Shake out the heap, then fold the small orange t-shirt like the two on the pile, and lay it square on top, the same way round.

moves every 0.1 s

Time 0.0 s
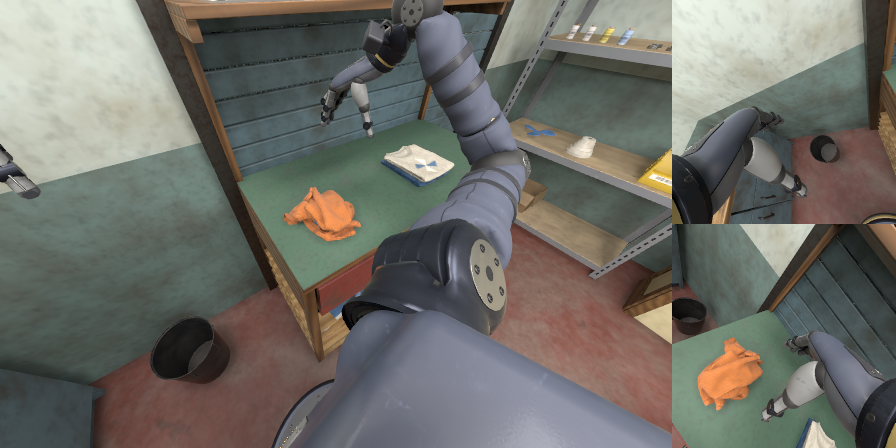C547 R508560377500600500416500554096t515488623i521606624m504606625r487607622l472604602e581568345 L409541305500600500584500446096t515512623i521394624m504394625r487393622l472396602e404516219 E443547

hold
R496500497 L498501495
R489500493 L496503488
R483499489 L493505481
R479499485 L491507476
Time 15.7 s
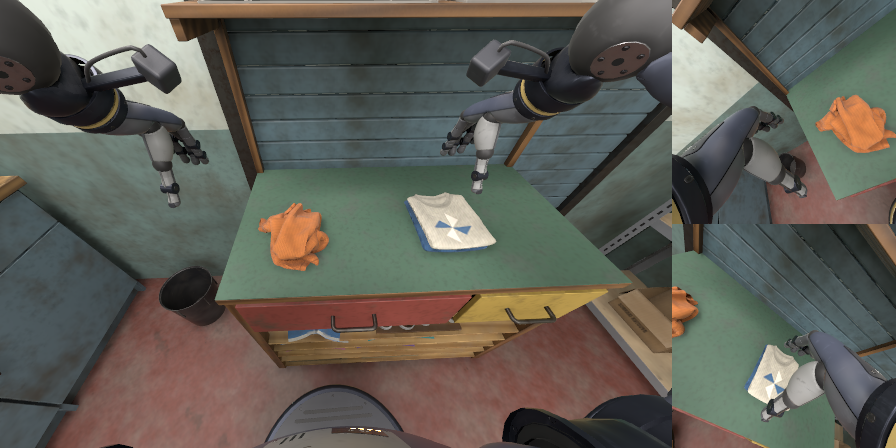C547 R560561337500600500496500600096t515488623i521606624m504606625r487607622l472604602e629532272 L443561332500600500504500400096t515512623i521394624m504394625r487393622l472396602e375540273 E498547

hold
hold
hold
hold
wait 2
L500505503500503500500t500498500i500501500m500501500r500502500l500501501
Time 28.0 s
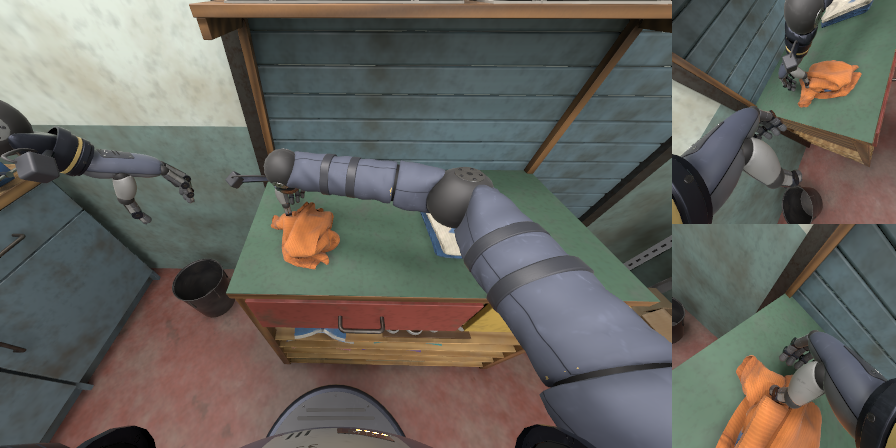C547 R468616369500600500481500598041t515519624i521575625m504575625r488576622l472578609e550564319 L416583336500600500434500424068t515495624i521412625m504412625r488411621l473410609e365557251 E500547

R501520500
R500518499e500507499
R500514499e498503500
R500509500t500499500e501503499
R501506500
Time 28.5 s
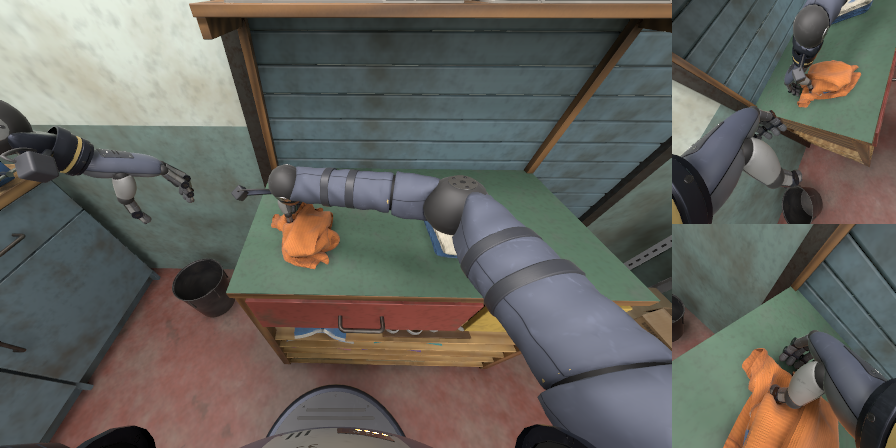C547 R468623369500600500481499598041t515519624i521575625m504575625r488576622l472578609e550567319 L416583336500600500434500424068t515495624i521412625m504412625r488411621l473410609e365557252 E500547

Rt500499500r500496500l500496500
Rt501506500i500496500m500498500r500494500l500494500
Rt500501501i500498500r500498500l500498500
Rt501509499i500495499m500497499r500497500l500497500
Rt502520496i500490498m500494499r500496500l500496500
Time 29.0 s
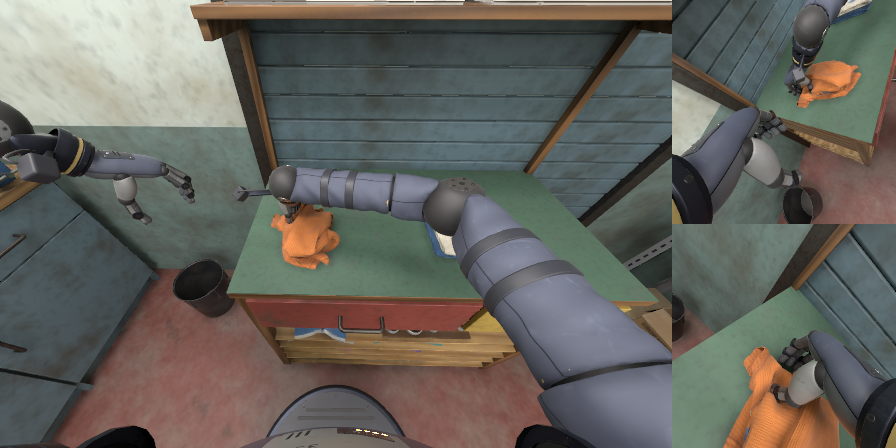C547 R468624369500600500481500598036t515522624i521572625m504573625r488572622l472574609e550567319 L416583336500600500434500425068t515495624i521412625m504412625r488411621l473410609e364557252 E500547

Rt503531490i500484496m500491498
Rt504532488i500484496m500490498r500496500l500496500
Rt502519492i500489497m500492498r500495500l500495500
Rt501504499i500494499m500496499r500494500l500494500
Rt500498502i500496500m500498501r500495500l500495500
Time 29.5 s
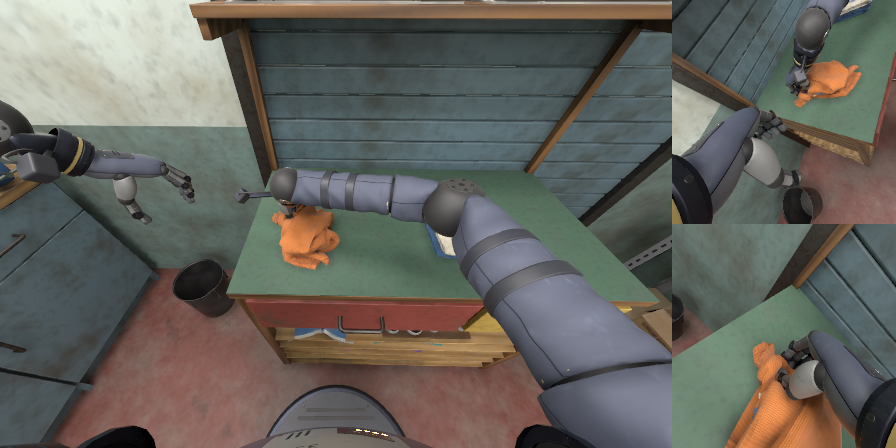C547 R468625369500600500481500598001t517546618i521560623m504563623r488564622l472566609e550568318 L416583336500600500434500424068t515495624i521412625m504412625r488411621l473410609e365557251 E500547

Rt500497502i500497500m500499501r500496500
Rt499494503i499500500m500500501r500499500l501500500
Rt499489504i500504501m500502501r500503500l500503500
Rt499486504i500506501m500504501r500506500l500505500
Rt499486504
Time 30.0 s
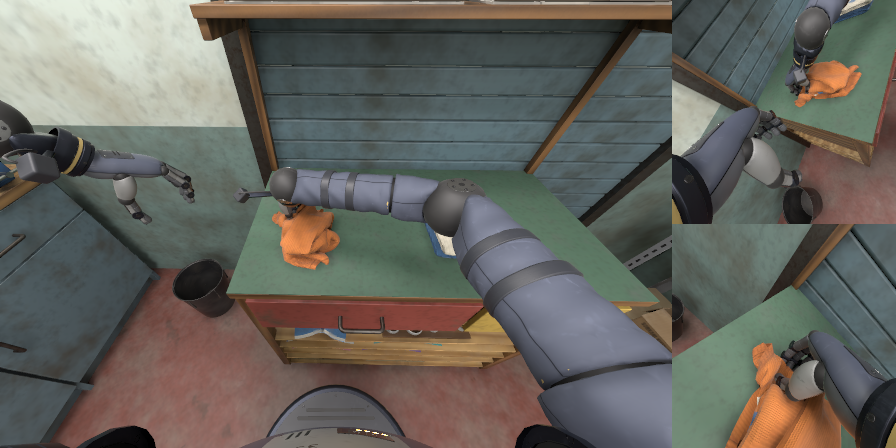C547 R468625369500600501481499598013t516536623i521564625m504565625r488565622l472567609e550568318 L416583336500600500434500425068t515495624i521412625m504412625r488411621l473410609e365557251 E500547

Rt499487503i500503501
Rt499493502i500499501m500498500r500498500l500499500
Rt499501500i500499500m500499500r500495500l500495500
Rt500508498i500496498m500497499r500495500
Rt500509497i500495498m500497499r500496500l500496500
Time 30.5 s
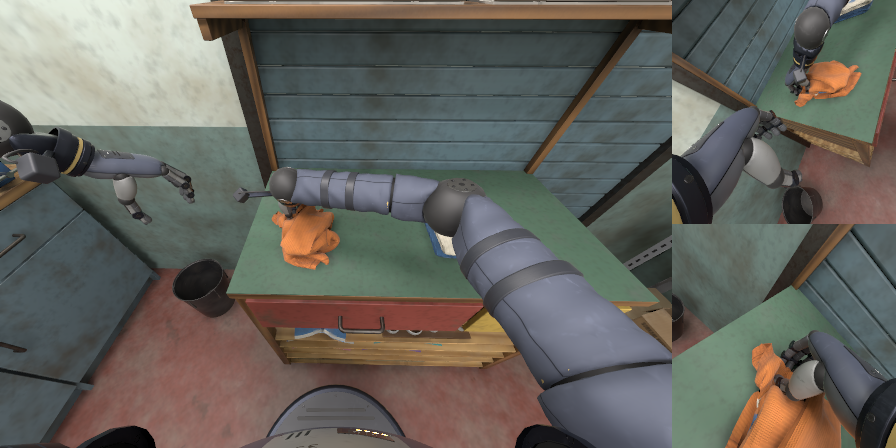C547 R468625369500600500481500598010t516538623i521562624m504564625r488562622l472563609e550568319 L416583336500600500434500425068t515495624i521412625m504412625r488411621l473410609e365557251 E500547

Rt501509497
Rt502515494i500492498m500496498
Rt503523489i499488496m500493498
Rt503525486i499486494m500492497r500499500
Rt504525486i499484494l501498500
Rt504525486i499483494m501493498r500498500
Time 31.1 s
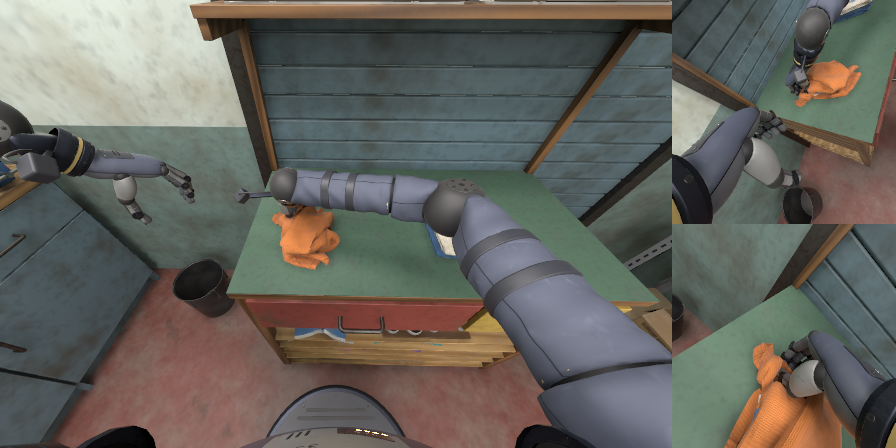C547 R468625369500600500481500598000t516546620i521560624m504559623r488559622l472561609e550568318 L416583336500600500434500424068t515495624i521412625m504412625r488411621l473410609e365557251 E500547

Rt504525486r500498500l500498500
Rt504525485i499481493m501492497r500497500l500498500
Rt504526485l500498500
Rm500491497l500498500
Ri500480492r500499500
Rt504527484m500491496r500499500l500499500
Rr500498500l500499500
hold
Ri501479492
hold
Rt505528484m501491496
R500500500 L500499500
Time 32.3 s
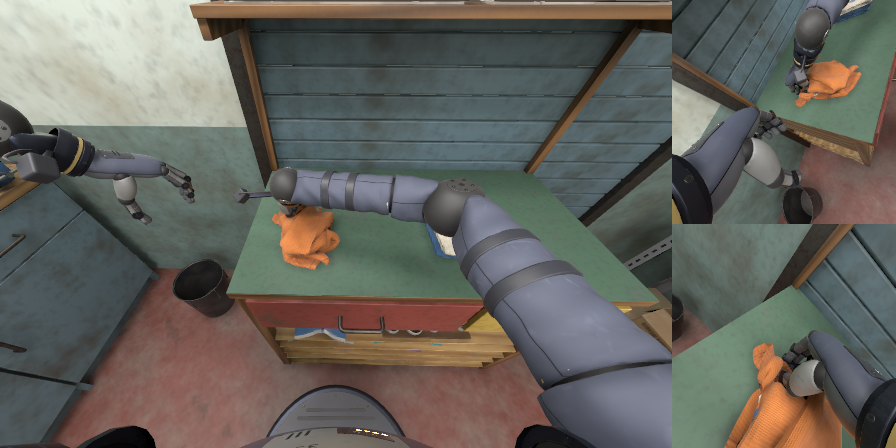C547 R468625369500600500481500598000t515546621i518560625m504558624r488555622l472557609e550568318 L416583336500600500434500424068t515495624i521412625m504412625r488411621l473410609e365557251 E500547

R500497500 L500496500e501496500
R500491500l500499500e500491500 L501490500e500490500
R500484500m501490496e500484500 L501484500e500483500
R500478500t505529483e500479500 L500479500e500480500
R500473500i502478491e501477500 L500474500e500479501
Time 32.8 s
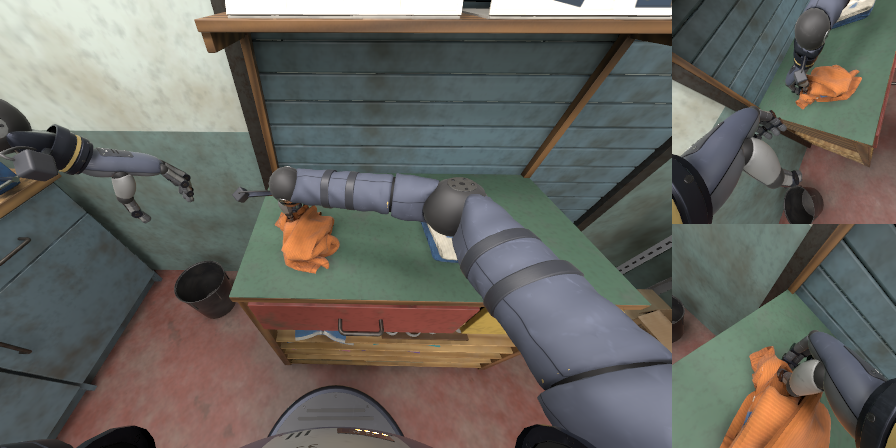C547 R468624369500600500481500598000t515546621i518560625m504558625r488555622l472556609e550567318 L416582336500600500434500424068t515495624i521412625m504412625r488411621l473410609e365556251 E500547

R500476499r500499500e501478500 L500476499e500479501
R501478500e501479500 L500478500e500479500
R500480500e500479500 L500479500e500480499
R500481500e500481500 L501481500e500481500
R500483500e500483500 L500483500e500482499
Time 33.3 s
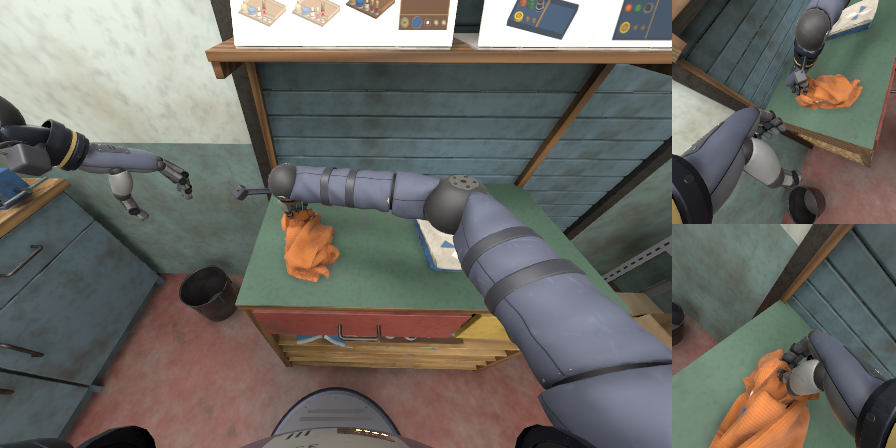C547 R468623369500600500481499598000t515546621i518561625m504558625r488554622l472556609e550566319 L416581336500600500434500424068t515495624i521412625m504412625r488411621l473410609e365556252 E500547

R500484500e500484500 L500484500e499483500
R500483500e500483500 L500483500e500484500
R500483499e500484500 L500484499e500484500
R500484499e501484500 L500484499e499484500
R501484500e500483500 L500484500e500483500
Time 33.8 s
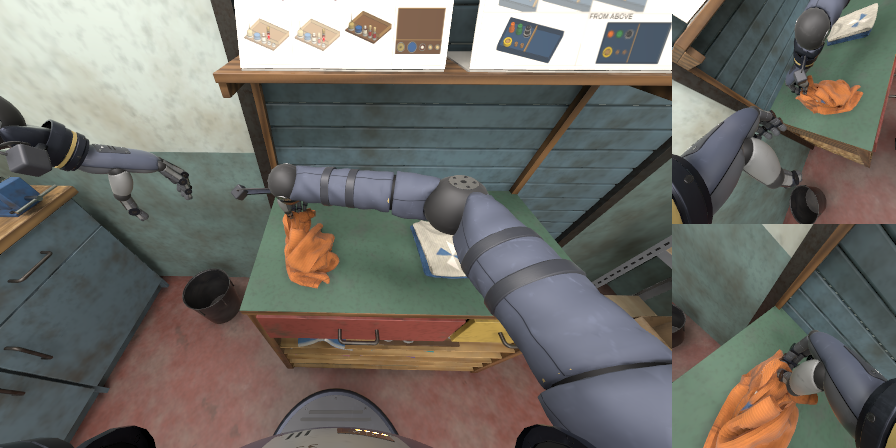C547 R468623369500600500481500598000t515546621i518561625m504558625r488554622l472556609e550567318 L416581336500600500434500425068t515495624i521412625m504412625r488411621l473410609e365556252 E500547

R501482500e500482500 L501482500e500482500
R500484500e500483500 L501484500e500481499
R500489500e499486500 L500489500e499483499
L500495500
hold
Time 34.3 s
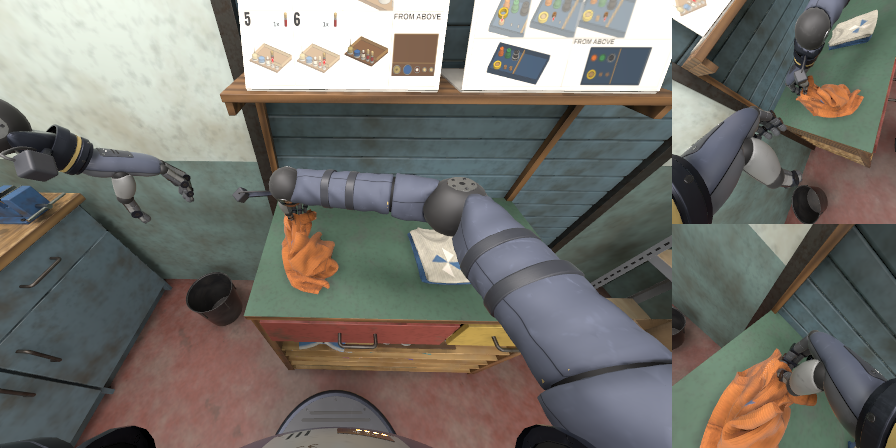C547 R468625369500600500481499598000t515546621i518560625m504558625r488554622l472556609e550567319 L416583336500600500434500425068t515495624i521412625m504412625r488411621l473410609e365556251 E500547

hold
hold
hold
hold
hold
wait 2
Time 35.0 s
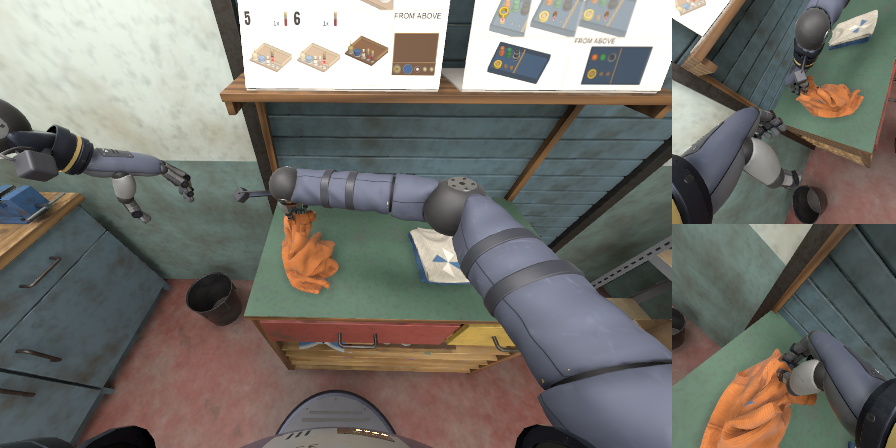C547 R468624369500600500481500598000t515546621i518560625m504558625r488554622l472556609e550567318 L416583336500600500434500424068t515495624i521412625m504412625r488411621l473410609e365556251 E500547

R503490496501499500500
R507480492503499501500
R509473489504498501500
R511469487505498501500
R512464485506498501500e521479501
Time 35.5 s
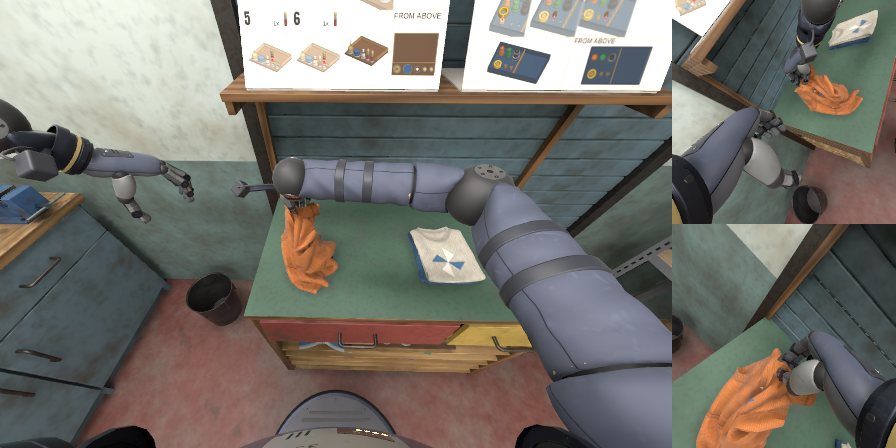C547 R473612364498600508479492597000t515546621i518561625m504558625r488554622l472556609e557562319 L416583336500600500434500425068t515495624i521412625m504412625r488411621l473410609e365556251 E500547

R513461484506498501500e520478500
R514461484505498501500e520480499
R515462484505498501500e521480497 Le499501500
R515463485506498502500e521479496
R515466485505498501500
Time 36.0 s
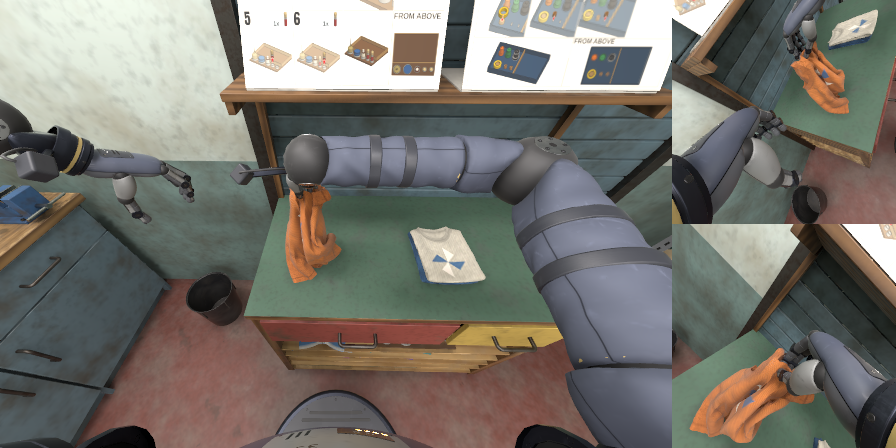C547 R480590356495598520475480595000t515547621i518561625m504558625r488554622l472556609e570551318 L416583336500600500434500424068t515495624i521412625m504412625r488411621l473410609e364556251 E500547

R516468486504498501500l501499500
R517471487504498501500
R520471488505499501500
R523470489505499501500
R525470489504498501500
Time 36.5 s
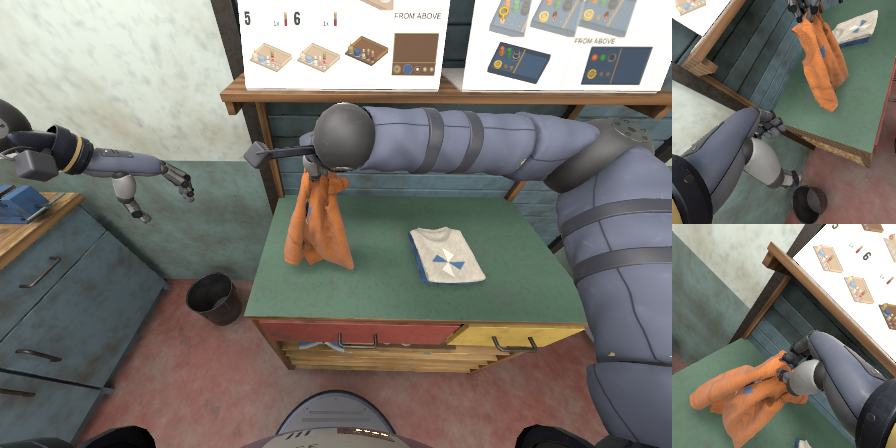C547 R491574350492596528473471592000t515547621i518561625m504558625r488554622l473555609e582543314 L416583336500600500434500425068t515495624i521412625m504412625r488411621l473410609e365556251 E500547

R526471489504498501500e528485487
R526472489505499502500
R526472489505499502500
R525475491504498501500
R524477492503498501500
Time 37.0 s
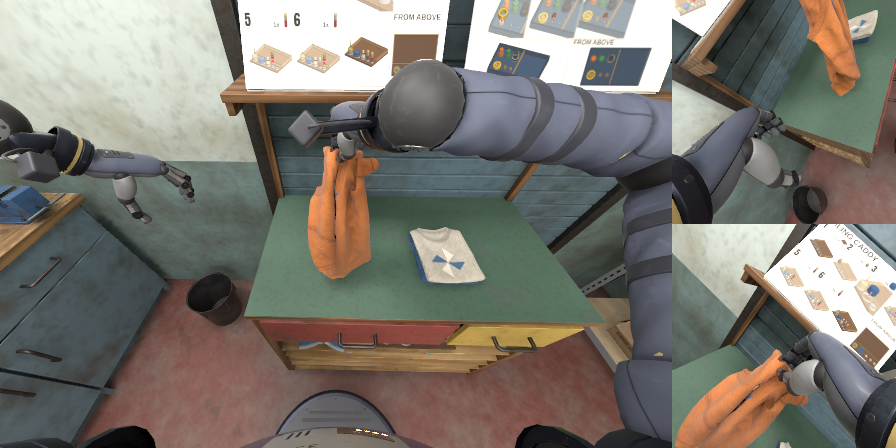C547 R505559344488592536471462588000t515547621i518561625m504558625r488554622l473555609e597538307 L416583336500600500434500425068t515495624i521412625m504412625r488411621l473410609e365556251 E500547

R522479492503499501500
R519481493503499501500m501489495
R515485495502499500500
R511489496502500500500
R506493498
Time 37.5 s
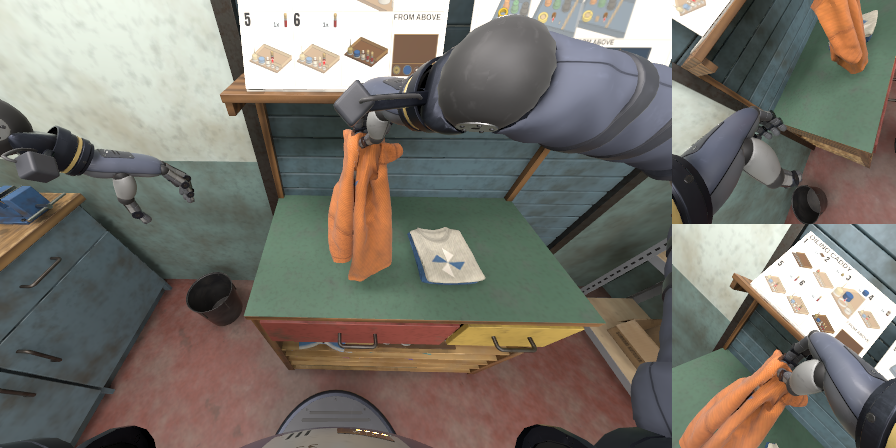C547 R514551341486590541471457585000t515547621i518561625m504558625r488554622l473555609e607537300 L416583336500600500434500424068t515495624i521412625m504412625r488411621l473410609e364556251 E500547

hold
hold
hold
hold
hold
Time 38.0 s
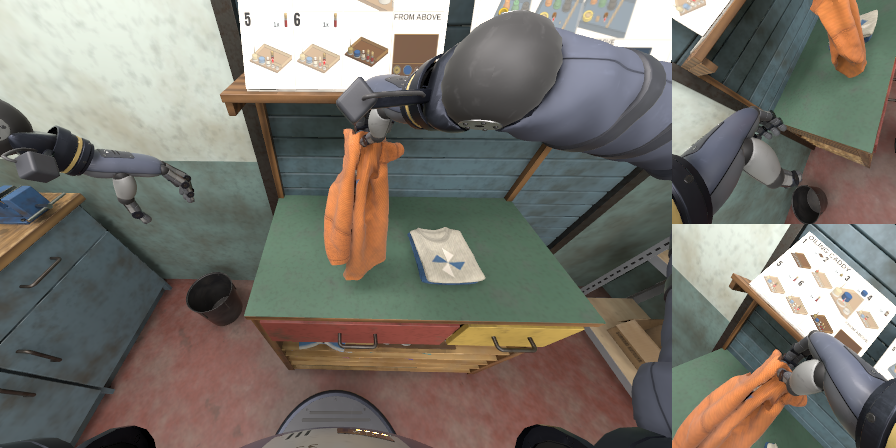C547 R514551341486590540471457586000t515547621i518561625m504558625r488554622l473555609e607537300 L416583336500600500434500424068t515495624i521412625m504412625r488411621l473410609e365556251 E500547

hold
hold
hold
hold
hold
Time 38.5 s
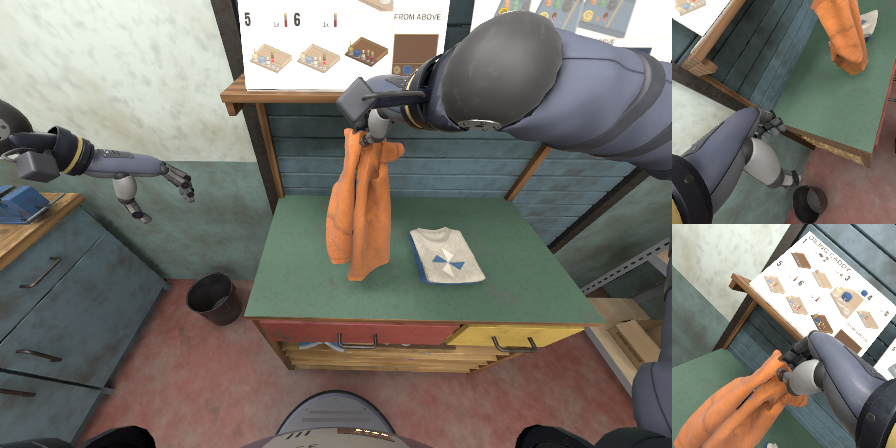C547 R514551341486590540471457586000t515547621i518561625m504558625r488554622l473555609e607537300 L416583336500600500434500425068t515495624i521412625m504412625r488411621l473410609e365556251 E500547

hold
hold
hold
hold
hold
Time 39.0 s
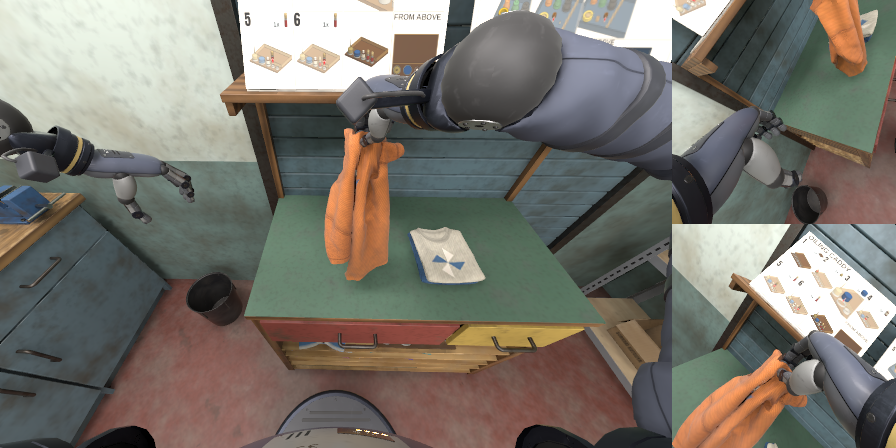C547 R514551341486590540471457586000t515547621i518561625m504558625r488554622l473555609e607537300 L416583336500600500434500425068t515495624i521412625m504412625r488411621l473410609e365556251 E500547

hold
hold
hold
hold
hold
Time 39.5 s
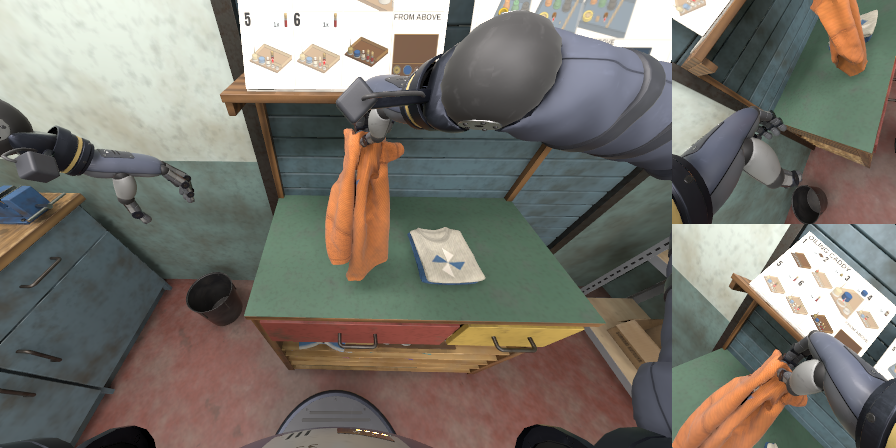C547 R514551341486590540471457586000t515547621i518561625m504558625r488554622l473555609e607537300 L416583336500600500434500424068t515495624i521412625m504412625r488411621l473410609e365556251 E500547

hold
hold
hold
hold
hold
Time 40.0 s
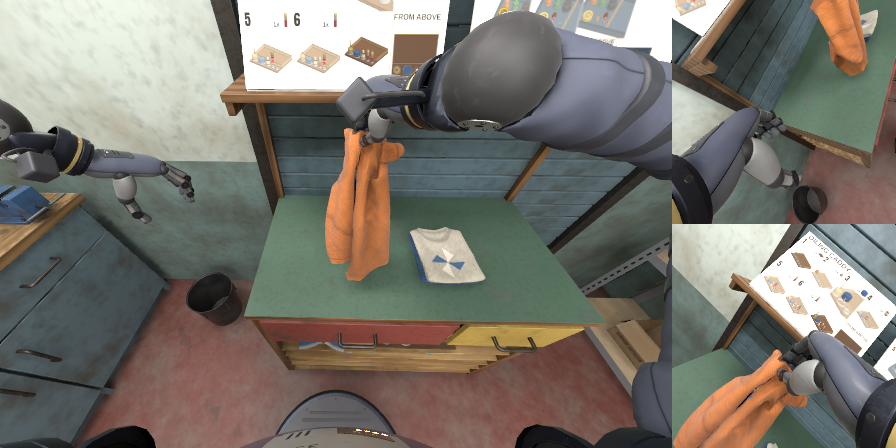C547 R514551341486590540471457586000t515547621i518561625m504558625r488554622l473555609e607537300 L416583336500600500434500424068t515495624i521412625m504412625r488411621l473410609e365556251 E500547

hold
hold
hold
hold
hold
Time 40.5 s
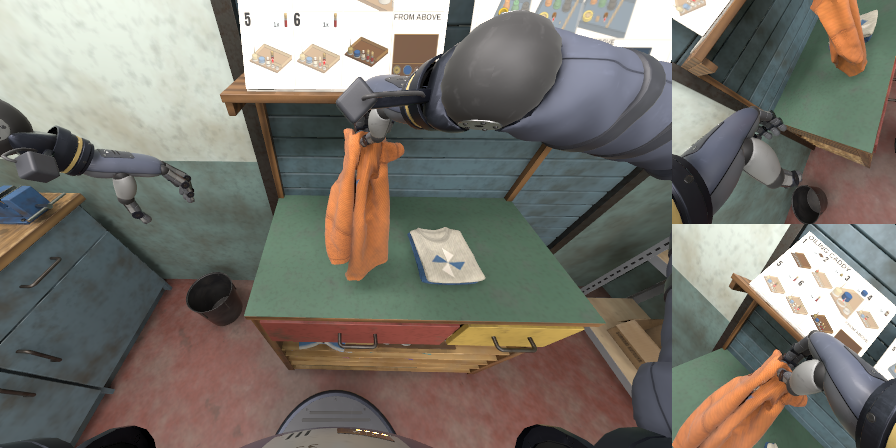C547 R514551341486590540471457586000t515547621i518561625m504558625r488554622l473555609e607537300 L416583336500600500434500424068t515495624i521412625m504412625r488411621l473410609e365556251 E500547

hold
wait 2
L505500501499499497500
L511500502497498494500
L516500502496497492500
L518501503495496491500
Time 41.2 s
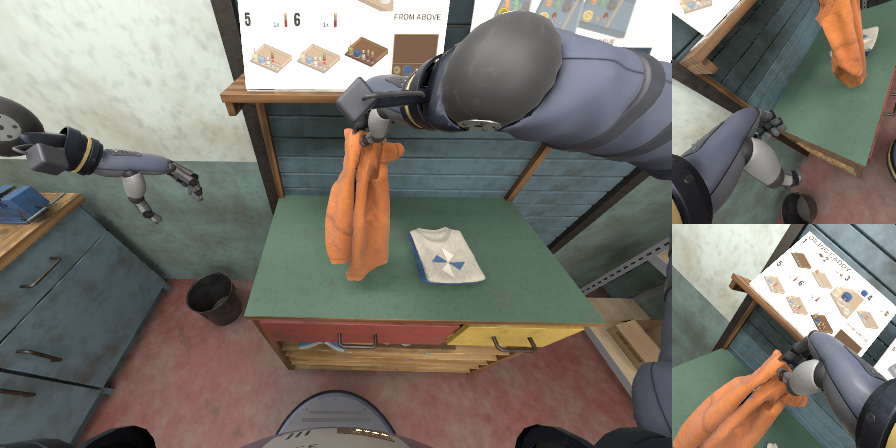C547 R514551341486590540471457586000t515547621i518561625m504558625r488554622l473555609e607537300 L422583337510599495437502422068t515495624i521412625m504412625r488411621l473410609e365556253 E500547

L521501503494496489500
L523501503494495488500
L524501504494495487500
L527502504493495486500
L528502504493494485500
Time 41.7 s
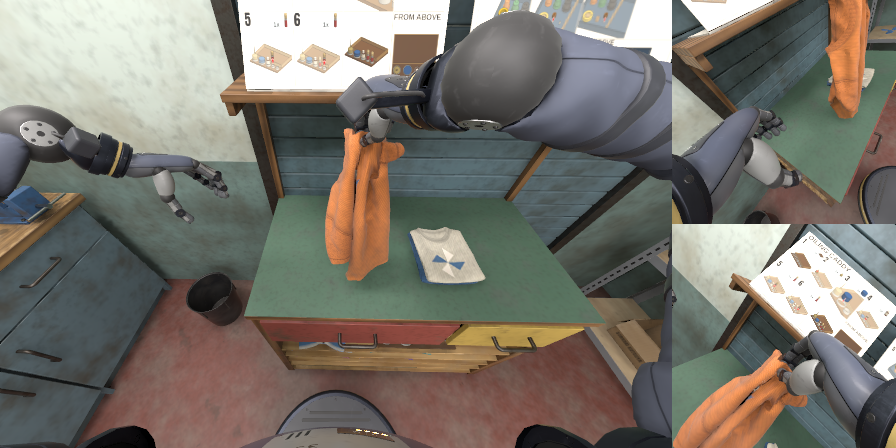C547 R514551341486590540471457586000t515547621i518561625m504558625r488554622l473555609e607537300 L436584339534593485446506416068t515495624i521412625m504412625r488411621l473410609e366557258 E500547

L529502504492494484500
L530501504492494484500
L530502505492494484500
L531503504492494484500
L530503504492494484500
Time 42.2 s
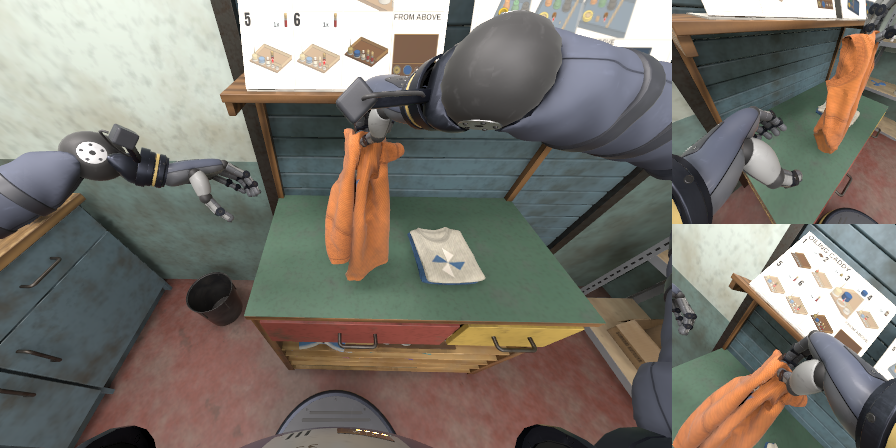C547 R514551341486590540471457586000t515547621i518561625m504558625r488554622l473555609e607537300 L454584341562575477458507409068t515495624i521412625m504412625r488411621l473410609e368560264 E500547

L530502503492494484500
L529502503493494484500
L528503503493494485500
L527503503493494486500
L526503503494495487500
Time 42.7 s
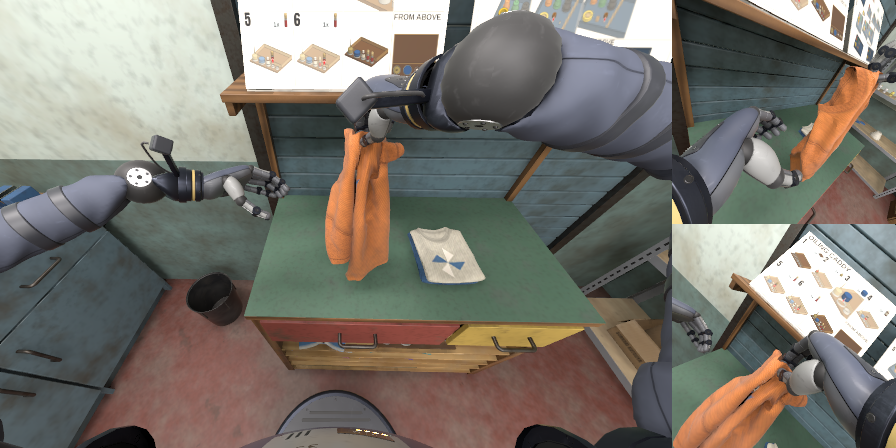C547 R514551341486590540471457586000t515547621i518561625m504558625r488554622l473555609e607537300 L471585343583550476470504405068t515495624i521412625m504412625r488411621l473410609e370564270 E500547

L523503503494495488500
L520502502494496489500
L518501501495497491500
L515501501497497493500
L511502501498497494500
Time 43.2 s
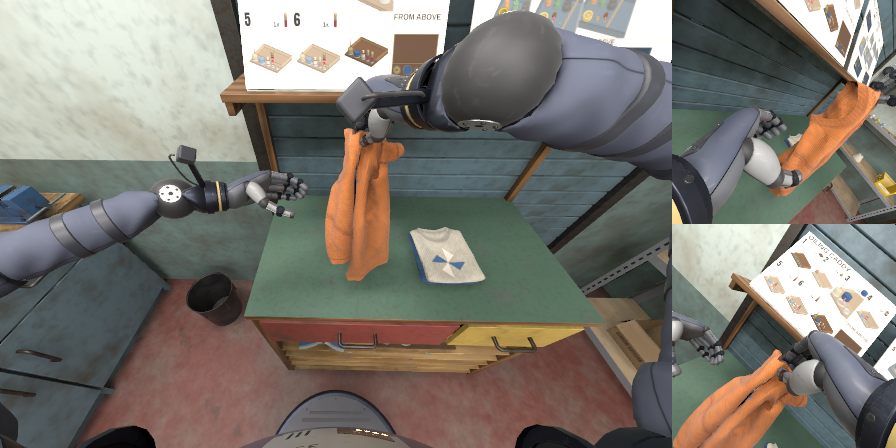C547 R514551341486590540471457586000t515547621i518561625m504558625r488554622l473555609e607537300 L481585344592533478477501403068t515495624i521412625m504412625r488411621l473410609e373569275 E500547

L506501500
L502500500499500499500
hold
hold
L504500503500504500500t500499500i500501500e504501507
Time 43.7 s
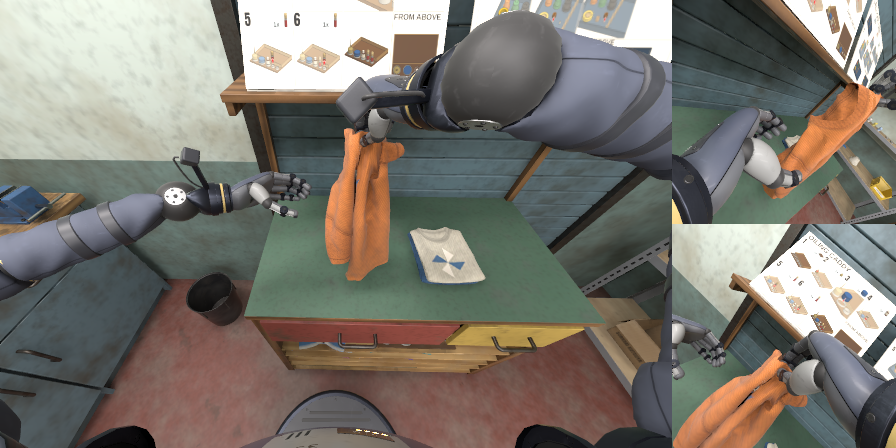C547 R514551341486590540471457586000t515547621i518561625m504558625r488554622l473555609e607537300 L482586344592531478477500403068t515495624i521412625m504412625r488411621l473410609e374570275 E500547

L509500506500509500500t500498500i500502500r500501500l500501500
L513500509500514500500t500499500m500501500
L516500511500516500500t500498500i500502500r500502500
L517500511500517500500t500499500i500501500m500502500
L516499510501516500500i500501500m499500500l500501500
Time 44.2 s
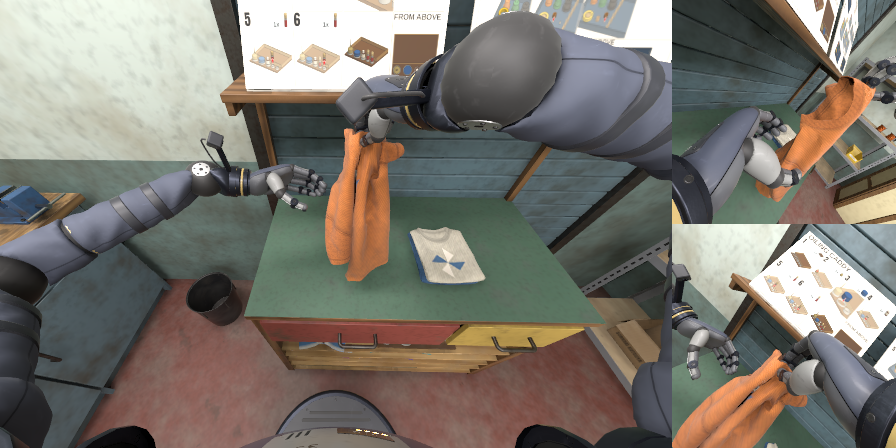C547 R514551341486590540471457586000t515547621i518561625m504558625r488554622l473555609e607537300 L490586348583531453450500413064t515493624i521414625m504413625r488413621l473411609e384576288 E500547

L514499508501513500500t500499500m500501500
L512500506500510500500i500501500r500502500l500502500
L511500502500507500500t500494500i500504500m500502500
L510501499500505500500t500497500i500503500m500503500r500503500l500502500
L510502495500503500500t500492500i500504500
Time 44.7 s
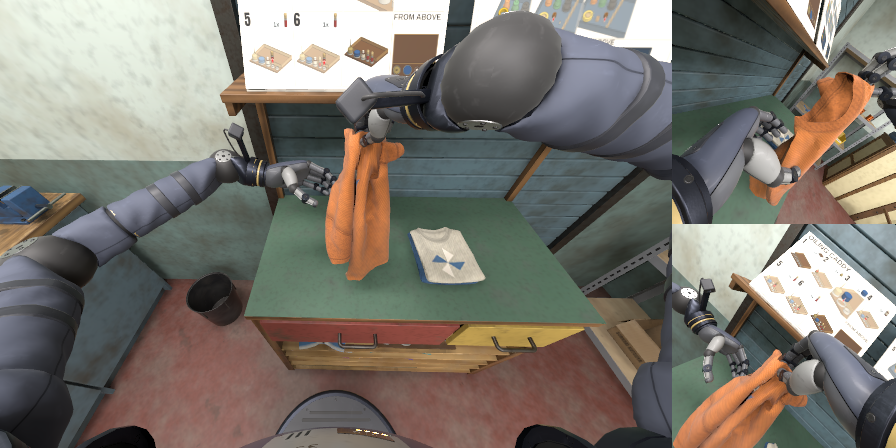C547 R514551341486590540471457586000t515547621i518561625m504558625r488554622l473555609e607537300 L496586349574531440437500422057t515489624i521417625m504416625r488416621l473414609e394579297 E500547

L510503492500502500500t500499500i500501500m500503500r500502500l500502500
L510503491500502500500t500497500i500502500m500501500
L509503491500502500500t500501500m500503500r500502500l500502500
L507503492t500496500i500502500m500501500e500498501
L505502495500501500500t500501500i500501500m500502500
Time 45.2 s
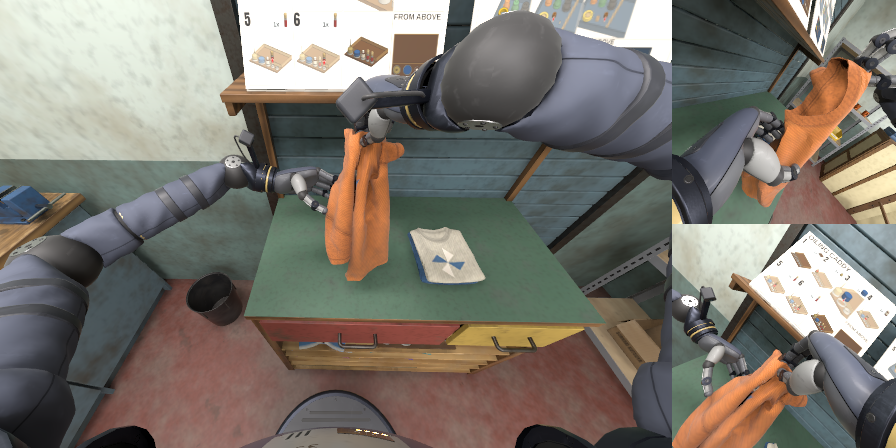C547 R514551341486590540471457586000t515547621i518561625m504558625r488554622l473555609e607537300 L500587345572531438435500424051t515485624i521420625m504419625r488418622l473417609e395580298 E500547

hold
L500500499
Lt500498500i500502500m500503500r500504500l500503500
Lt500492499i500504500r500506500l500506500
Lt500498500i500502500r500503500l500503500
Lt500491499i500505500m500503499r500505500l500505500
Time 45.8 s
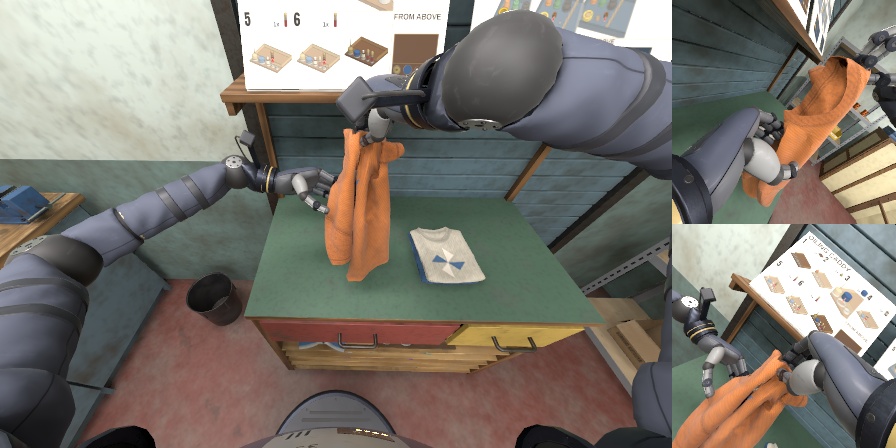C547 R514551341486590540471457586000t515547621i518561625m504558625r488554622l473555609e607537300 L501587345572531438434500425044t515481624i521423625m504422625r488423622l473421609e395579298 E500547

Lt500499501i500502501m500503500r500502500l500502500
Lt500494500i500503500m500502500r500505500l500504500
Lt500500501i500503500m500502500r500502500
Lt500496499i500504499r500505500l500505500
Lt501486497i500509499m500505499l500504500
